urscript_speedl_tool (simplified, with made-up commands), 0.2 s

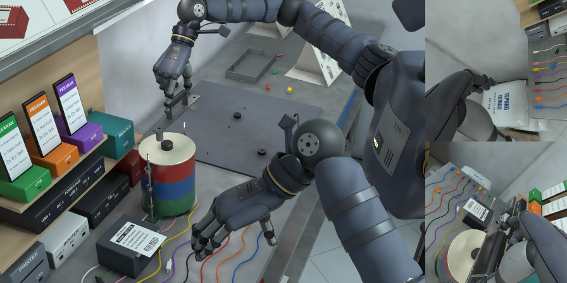R -77 648 1145, 1 100 0, -46 0 -89, 62, tips 16 -6 124, 15 98 125, 7 45 63, -10 43 56, -22 42 51. L 48 598 598, 0 100 0, 100 0 9, 96, tips 15 12 123, 21 -106 124, 4 -106 125, -13 -107 122, -28 -104 102. Base. Camera 973, 1 56 83, 100 -2 0

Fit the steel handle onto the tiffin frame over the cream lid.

right: speedl(in_tool([-0.061, 0.110, 0.021, 0.00, 0.00, 0.00]), a=5)
right: rq_move(131)
right: set_thumb([0.000, 0.000, 0.000])
right: set_index([0.000, 0.000, 0.000])
right: set_middle([0.000, 0.000, 0.000])
right: set_ring([0.000, 0.000, 0.000])
right: set_little([0.000, 0.000, 0.000])
left: speedl(in_tool([0.000, 0.000, 0.000, 0.00, 0.00, 0.00]), a=5)
left: rq_move(0)
left: set_thumb([0.000, 0.000, 0.000])
left: set_index([0.000, 0.000, 0.000])
left: set_middle([0.000, 0.000, 0.000])
left: set_ring([0.000, 0.000, 0.000])
left: set_little([0.000, 0.000, 0.000])
set_base([0.000, 0.000, 0.00])
